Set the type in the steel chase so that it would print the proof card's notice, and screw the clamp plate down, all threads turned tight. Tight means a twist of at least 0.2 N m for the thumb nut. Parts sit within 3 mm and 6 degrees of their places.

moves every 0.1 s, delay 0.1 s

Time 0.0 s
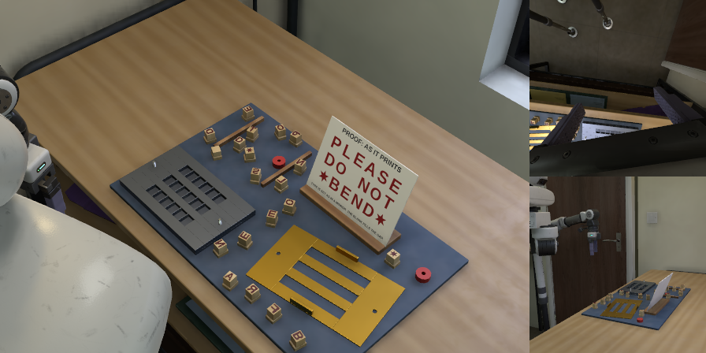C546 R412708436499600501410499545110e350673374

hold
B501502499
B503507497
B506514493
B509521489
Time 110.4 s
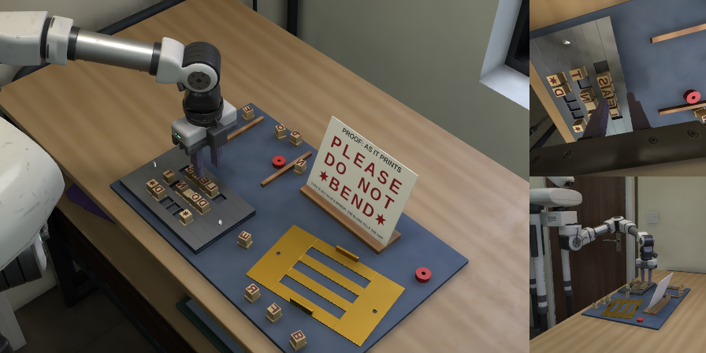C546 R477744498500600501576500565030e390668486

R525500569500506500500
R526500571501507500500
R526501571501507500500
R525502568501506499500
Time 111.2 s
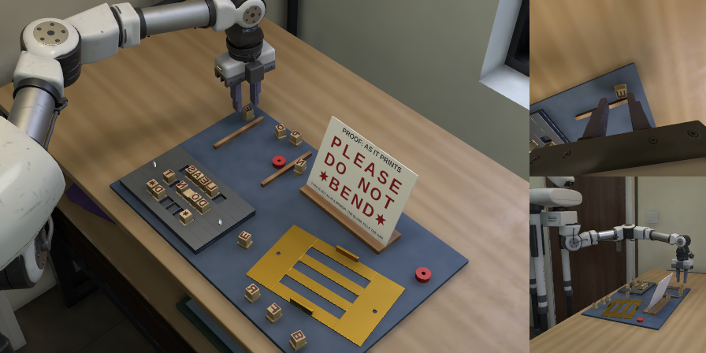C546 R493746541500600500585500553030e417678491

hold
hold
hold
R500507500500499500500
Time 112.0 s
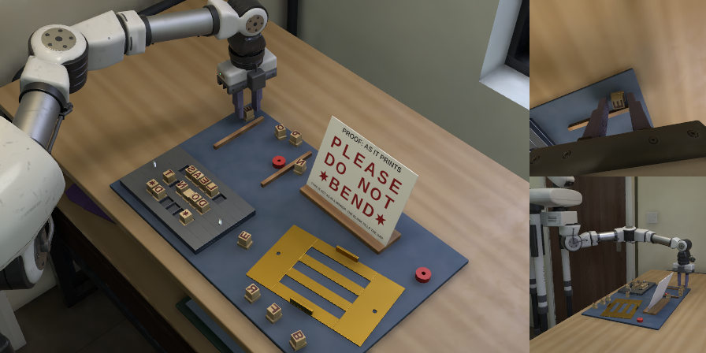C546 R493752542500600500584500554030e419682491

hold
hold
R500500500500500500470
hold
hold
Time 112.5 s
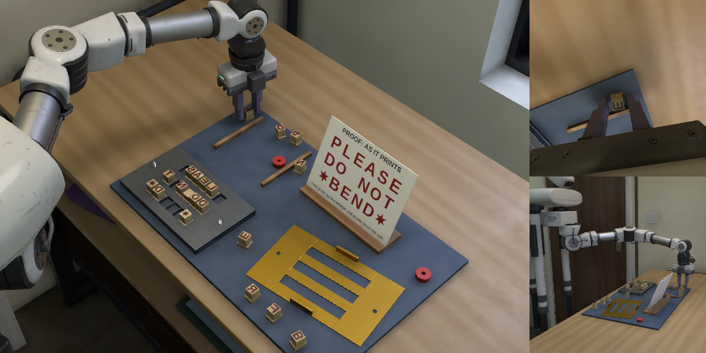C546 R493752542500600500584500554030e419682491

hold
hold
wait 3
R500490500
R499480499
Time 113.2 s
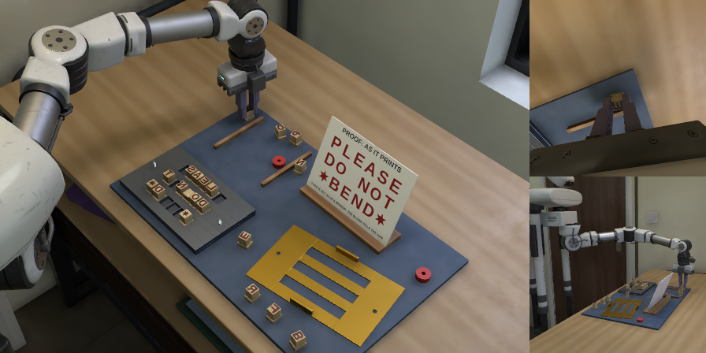C546 R493752542500600500584500554016e419682491

R494473492500499500500
R487475482500498500500
R477484466500496500500
R468493454500495500500e447486493
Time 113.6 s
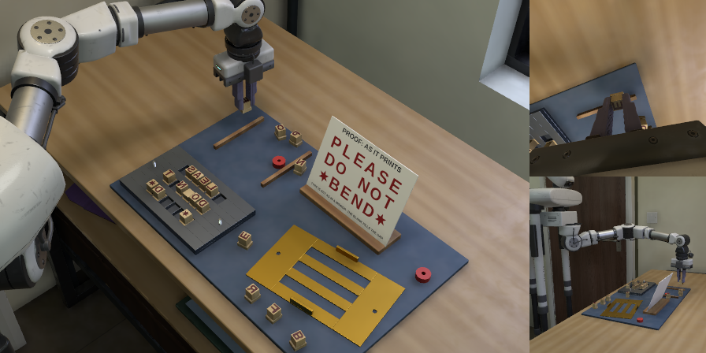C546 R491743539500600501584499555016e414676491

R461499446499494500500
R460500444499494500500
R460500443499493500500
R463500446499494500500
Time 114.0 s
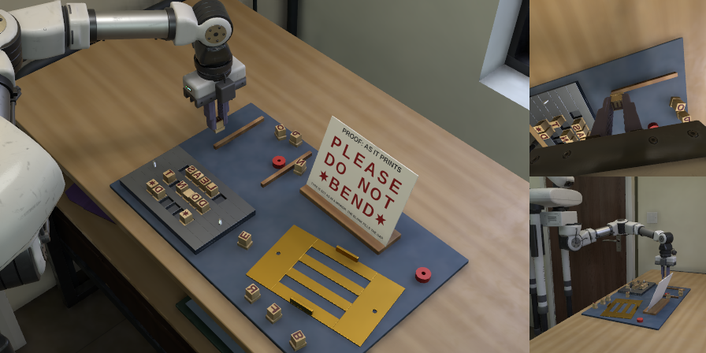C546 R475742517500600502578499562016e388669485

R470500457499495500500
R480502471499497500500
R490508485
R497514495
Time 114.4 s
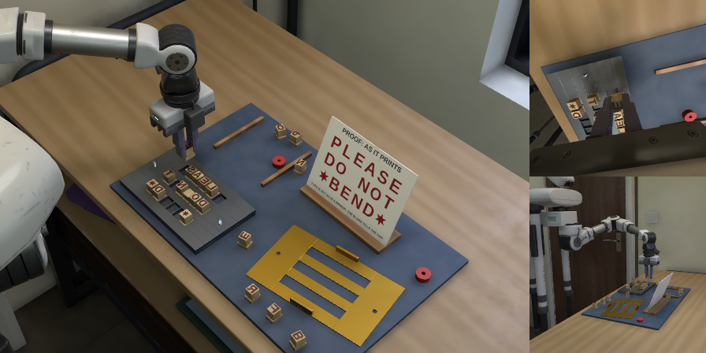C546 R465742502500600501575499566016e378666481

R500514500
R500510501
R500504500
hold
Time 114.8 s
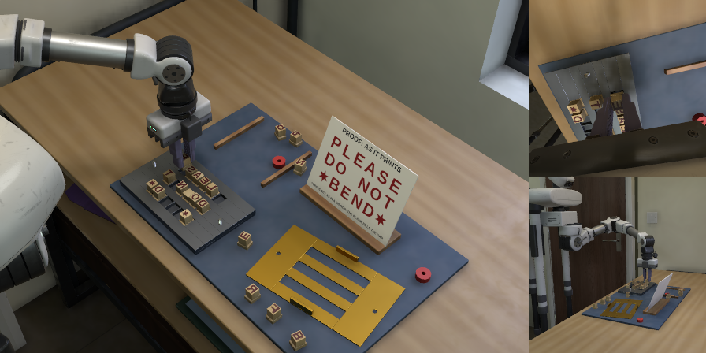C546 R464747501500600501575499567016e378668481

hold
hold
R500502500
R500505500
R500506500
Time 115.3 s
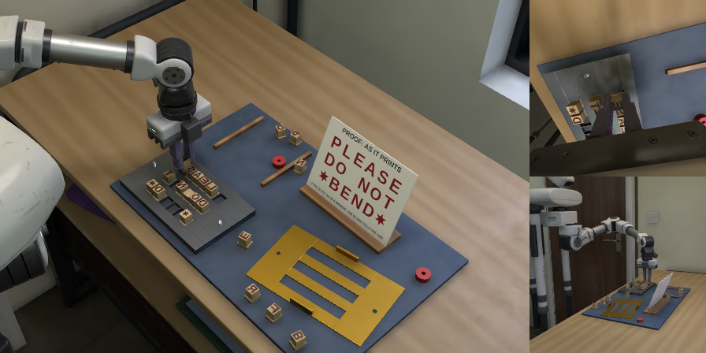C546 R464748501500600501575499567016e378668481

R500506500
hold
hold
hold
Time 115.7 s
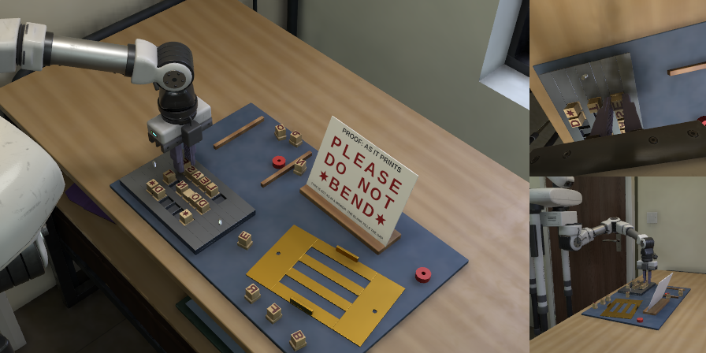C546 R464750501500600501575499567016e378669482

hold
R500502501
R500505501500500500514
hold
hold
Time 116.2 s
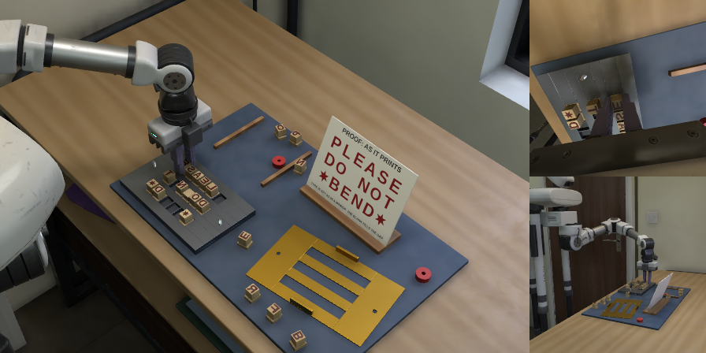C546 R464751501500600501575499567016e378670482

R499500500
hold
hold
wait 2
R500488500
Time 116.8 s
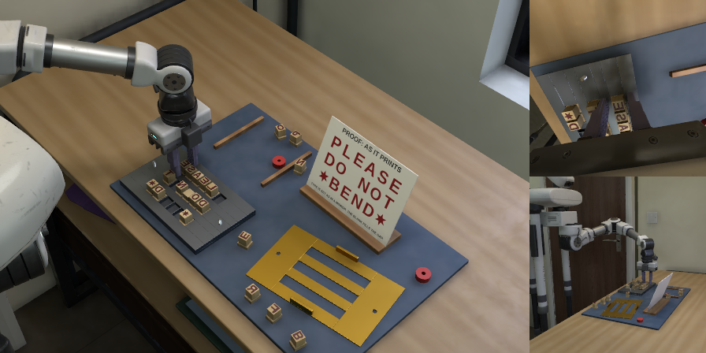C546 R464751501500600501575499567030e378670482

R501477499500501500500
R506479492500507500500
R513492481500516501500
R524500465500530500500e516504508
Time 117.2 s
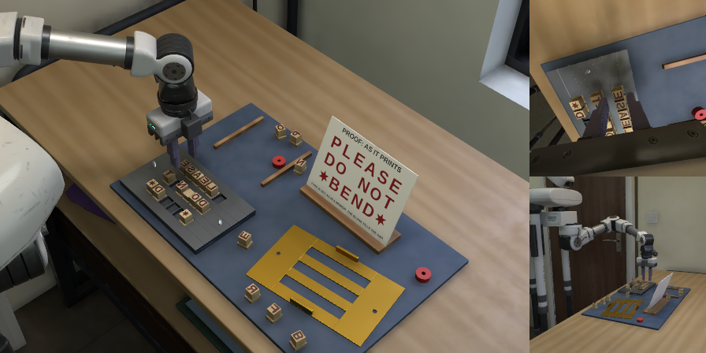C546 R466744498500600501581499559030e379666481

R533500452500542500500e526506512
R538500443500549500500
R540500442500551500500
R539500442500551500500
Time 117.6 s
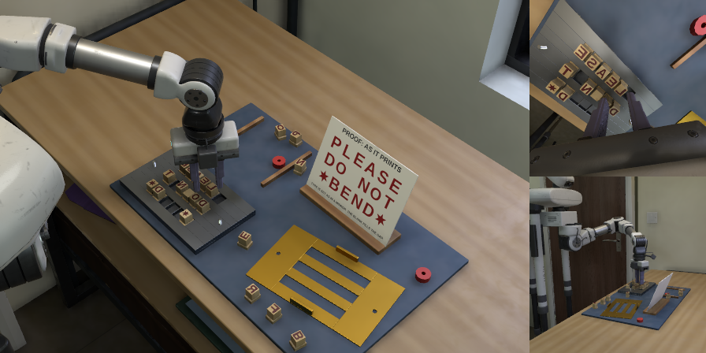C546 R480745477500600501600500500030e392668486

R537500445499548500500
R529503457499538500500
R520507471499526499500
R510508486500513499500
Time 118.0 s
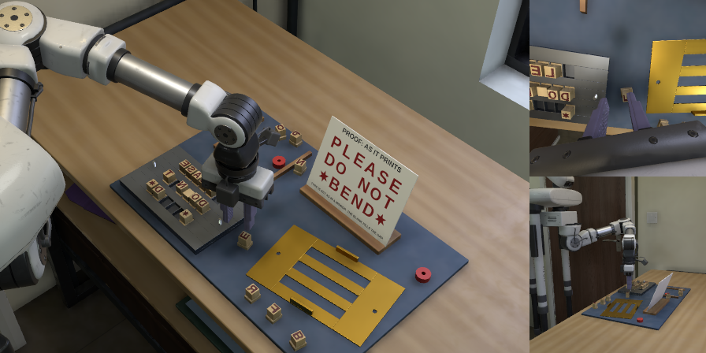C546 R492746459500600501586501448030e409670490

R504506495
R501504499
hold
hold
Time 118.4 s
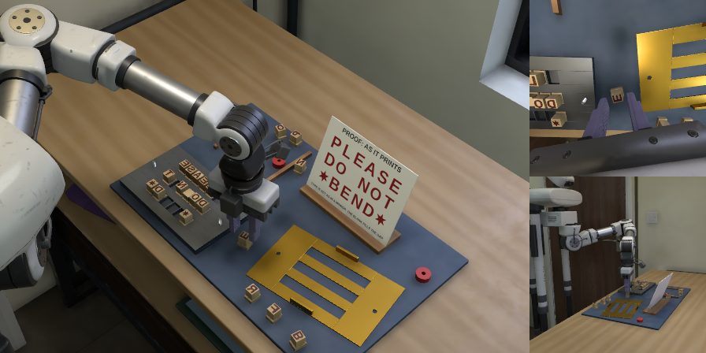C546 R493748458501600501584500445030e411671490

hold
R500506501500501500500
R500512501
R500514501500501500500
R500510500
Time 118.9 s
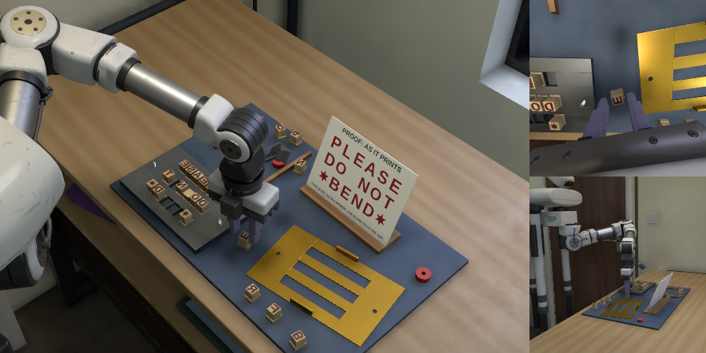C546 R493751458501600501583500444030e411673490

R500505500
hold
hold
R500500500500500500470
hold
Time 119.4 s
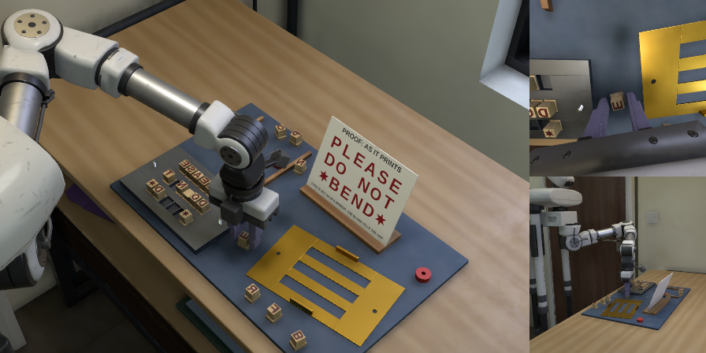C546 R493753458501600501583500444030e411674490

hold
hold
hold
hold
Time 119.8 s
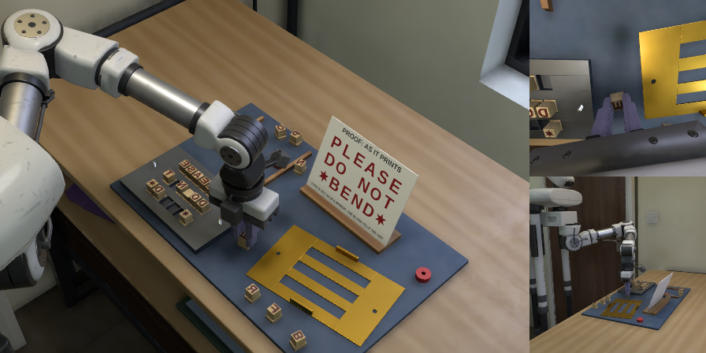C546 R493753458501600501583500444016e411674490

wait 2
R500490500
R499480501500499500500
R493473504500493500500
R485476508500484500500
R473484515500469500500
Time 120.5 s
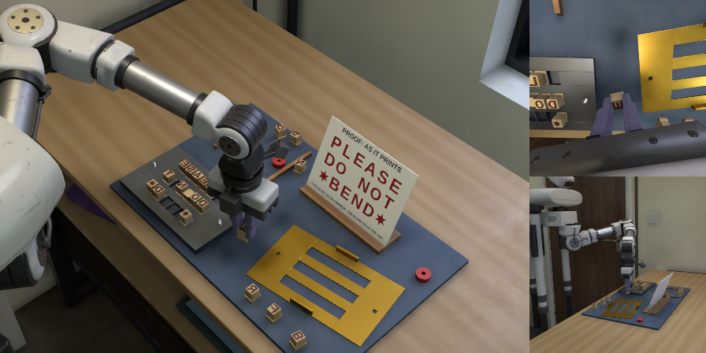C546 R492746459501600501585500447016e409670490

R463494521500458500500e454492490
R456499525499450500500e447494486
R455500525499449500500e448492482
R455500525500449501500e452490480
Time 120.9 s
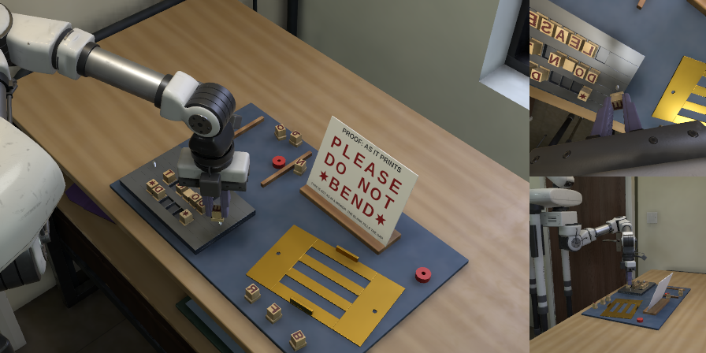C546 R479742466501600501600499496016e392666486

R458501524500451501500
R467501519500461501500
R477502513500474501500
R489507506500487501500
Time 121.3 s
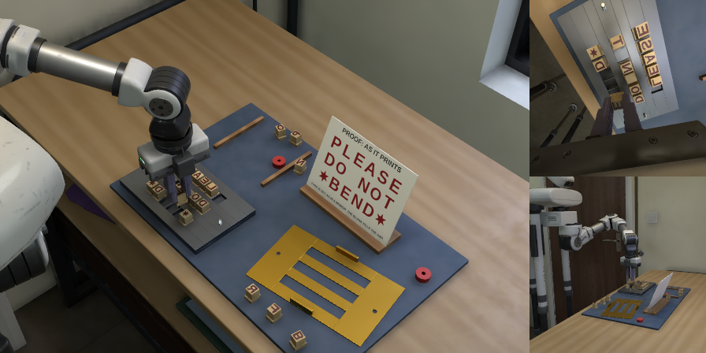C546 R462742476500600501579499561016e373662477

R496514502
R500514500
R500510500
hold
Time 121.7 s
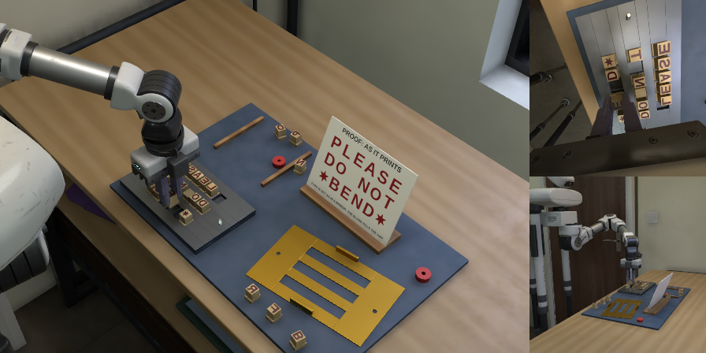C546 R460747477500600501574500567016e373664478

hold
hold
R500502500
R500504500
R500506500
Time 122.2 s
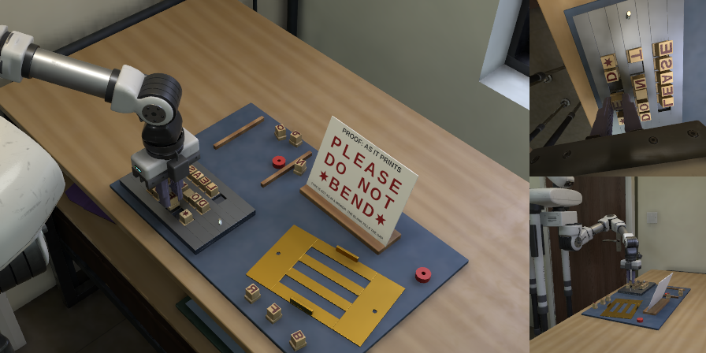C546 R460748477500600501575500567016e373665478

R501505500
R501503500
hold
hold
